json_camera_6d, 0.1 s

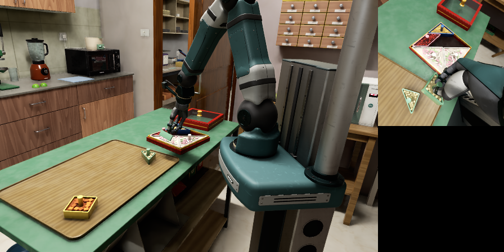R -79 15 1099, -51 86 -3, 39 26 88, 5, tips 15 35 123, 22 57 126, 4 53 123. Base. Camera 519, 4 -94 -34
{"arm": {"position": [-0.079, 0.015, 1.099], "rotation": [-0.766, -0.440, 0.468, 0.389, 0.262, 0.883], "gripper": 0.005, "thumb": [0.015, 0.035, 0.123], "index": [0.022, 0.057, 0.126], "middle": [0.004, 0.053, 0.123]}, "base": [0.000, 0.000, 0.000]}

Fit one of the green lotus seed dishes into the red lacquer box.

{"arm": {"position": [-0.052, 0.002, 1.144], "rotation": [-0.842, -0.431, 0.323, 0.291, 0.139, 0.946], "gripper": 0.000, "thumb": [0.018, 0.044, 0.120], "index": [0.021, 0.046, 0.122], "middle": [0.004, 0.052, 0.123]}, "base": [0.000, 0.000, 0.000]}
